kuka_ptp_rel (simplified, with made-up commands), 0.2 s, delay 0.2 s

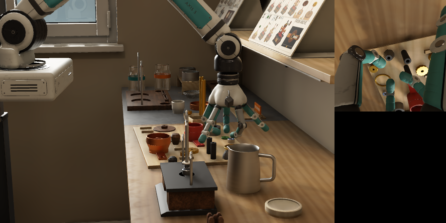R joints 7 44 92 0 44 -129, 640 -73 76, 0 0 -100, -53 85 0, 37, tips 0 -27 133, 113 -37 129, 16 21 132, -15 21 132, -111 -36 131. Torso joints 722. Base. Camera 471 -1560 488, 0 97 -22, 100 0 -1

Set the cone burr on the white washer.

PTP_REL {A1 0.02, A2 0.80, A3 -0.23, A4 0.00, A5 -0.56, A6 -0.02}
GRIP(37.4)
